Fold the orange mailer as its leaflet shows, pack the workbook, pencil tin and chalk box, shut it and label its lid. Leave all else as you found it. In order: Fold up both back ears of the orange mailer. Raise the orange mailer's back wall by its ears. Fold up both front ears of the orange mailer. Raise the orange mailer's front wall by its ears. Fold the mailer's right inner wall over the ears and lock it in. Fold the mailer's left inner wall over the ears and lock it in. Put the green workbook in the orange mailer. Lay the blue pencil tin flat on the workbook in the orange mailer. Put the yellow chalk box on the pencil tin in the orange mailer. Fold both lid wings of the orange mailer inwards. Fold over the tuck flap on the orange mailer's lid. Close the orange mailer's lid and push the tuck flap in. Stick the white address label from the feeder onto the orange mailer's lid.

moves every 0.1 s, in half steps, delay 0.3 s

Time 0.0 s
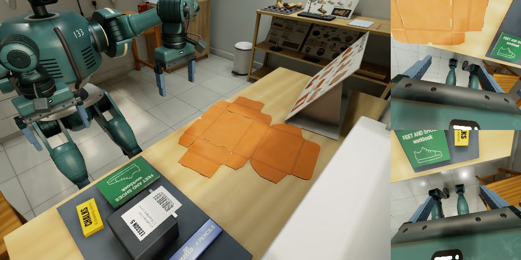C540 R414595356500600500431500427110e346551325 L486587401500600500430500428110e492542476

hold
B501502502
B505506507
B511513513
B516519519
B520525524
B523529529
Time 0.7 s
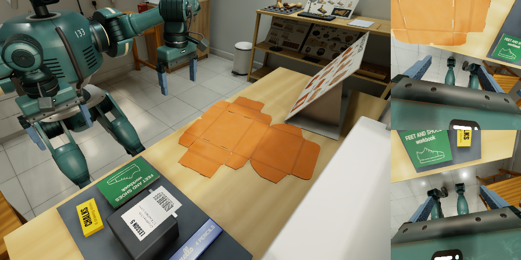C540 R417595357501600500432501426110e349551325 L489586403500600500431500427110e493542477

B526533533
B528535535
B528536535
B527535535
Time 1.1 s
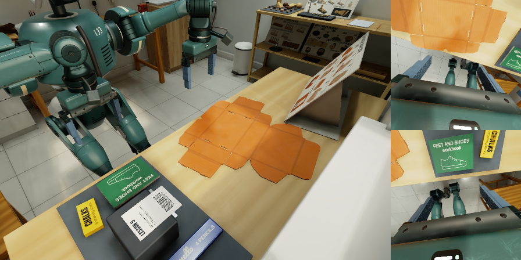C540 R443595364501600500439500421110e379551326 L510586417500600500438500421110e508542492

B526533534
B524529530
B520525525
B516521521
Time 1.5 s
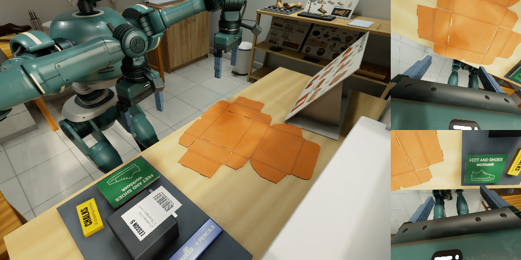C540 R472595376500600500448500414110e412551331 L532587435500600500447500415110e522542509

B512516516
B508509509
hold
hold
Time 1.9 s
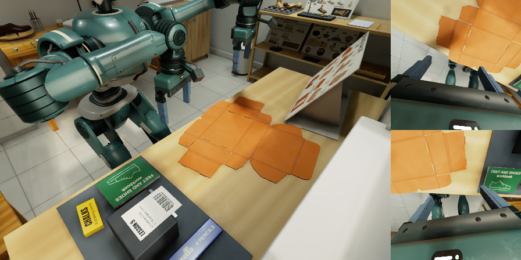C540 R487595384500600500454500411110e429551335 L544587447500600500453500412110e529542519

hold
hold
hold
hold
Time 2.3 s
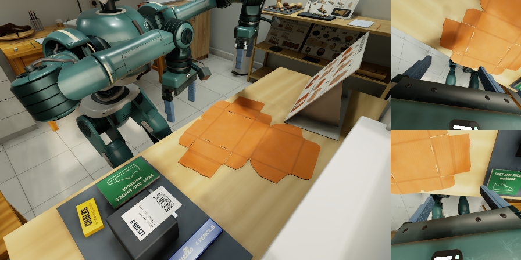C540 R489595385500600500454500411110e433551336 L546586448500600500453500411110e531542522

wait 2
L504502496498502498500
L508504492496506496500
L512506488494512494500
L518508482490516492500
L524510476488518490500
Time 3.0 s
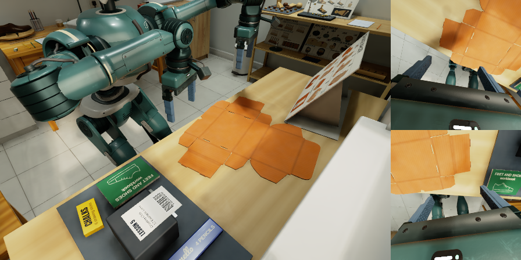C540 R490595385500600500454500411110e433551336 L547587448501600499452500412110e531542522

L528510472488522486500
L533508466486528482500e502506500
L537508463484532478500e502506500
L543506461484536474500e502510502
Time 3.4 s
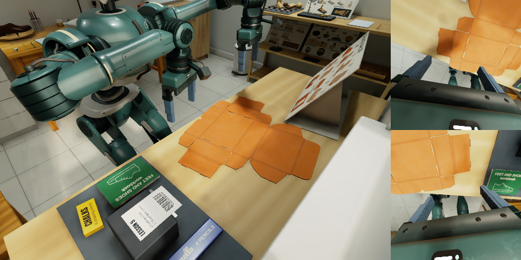C540 R490595385500600500454500411110e433551336 L551589444507599492442497419110e531544522

L545504459484542470500e504514502
L547500455485546464500e504514502
L547498451485548460500e504516502
L547494449487550454500
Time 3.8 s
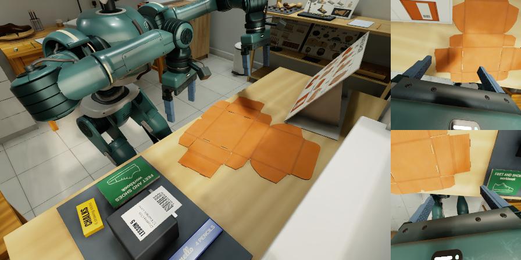C540 R490595385500600500454500411110e433551336 L560590435520595477422501437110e532546522

L547486447489554448500
L543480447491558442500
L537476447493558436500
L531472446495560430500
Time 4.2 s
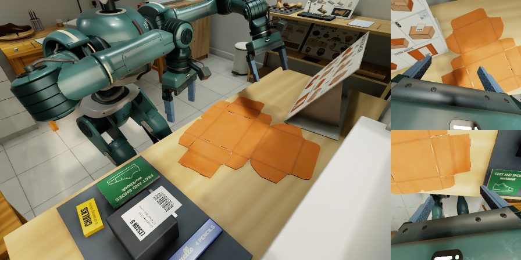C540 R490595385500600500454500411110e433551336 L569590426534585460409520465110e533549522

L521470448499560426500
L513466450501560420500
L503470454503558414500e504530504
L495480464505556410500e504538506
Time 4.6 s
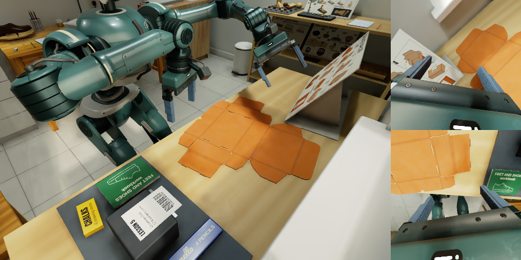C540 R490595385500600500454500411110e433551336 L577584413547560435426567507110e534554522

L486498474509554408500e502536510
L478506480510554402500e500534514
L466494477508554392500
L455468467504552386500
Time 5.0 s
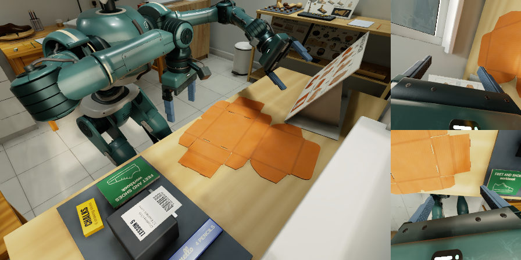C540 R490595385500600500454500411110e433551336 L577579403543532416490595531110e534561523

L443450461502552386500
L435456465502552392500
L426476473506552394500
L426500483508554396500
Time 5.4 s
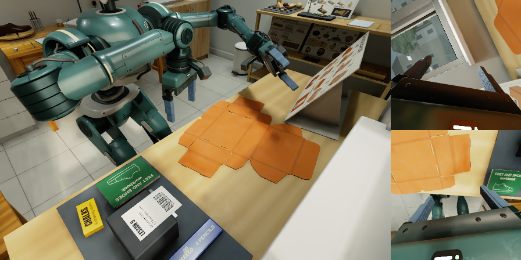C540 R490595385500600500454500411110e433551336 L569576397522508403573564522110e535564522

L432520493510554400500e502492476
L440542505513552404500e502494478
L452556515517552408500e502490476
L468564524521552414500e500486478
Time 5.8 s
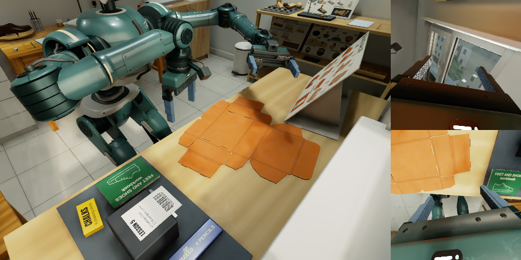C540 R490595385500600500454500411110e433551336 L553572392486509401598490485110e535561517

L484570532523552420500e500486476
L497572542525550428500e500488478
L511570548529546434500e500490478
L523564552531544440500e498486480
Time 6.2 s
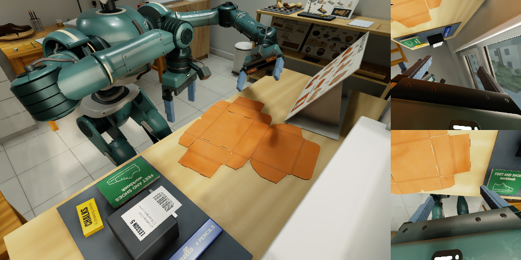C540 R490595385500600500454500411110e433551336 L544585396464540416557438446110e536558512

L531556554531542446500e498488482
L537546557531538452500e498490486
L541536557533534457500e498492484
L541526555533530464500e498494484
